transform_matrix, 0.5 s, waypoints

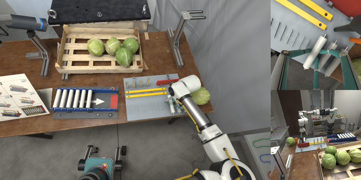R 513 -530 37, 0 0 -100, 15 -99 0, 26, tips 0 -22 199, 14 11 198, -14 11 198. Base. Camera 227 -263 868, 41 -2 -91, 3 -100 3
matrix: 0.989 0.146 0.000 0.513 0.146 -0.989 -0.002 -0.530 0.000 0.002 -1.000 0.037; gripper: 0.026; thumb: 0.000 -0.022 0.199; index: 0.014 0.011 0.198; middle: -0.014 0.011 0.198
base: 0.000 0.000 0.000

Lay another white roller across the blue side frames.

matrix: 0.757 0.652 0.027 0.514 0.653 -0.757 -0.035 -0.500 -0.002 0.045 -0.999 0.210; gripper: 0.011; thumb: 0.000 -0.015 0.198; index: 0.010 0.006 0.197; middle: -0.010 0.006 0.197
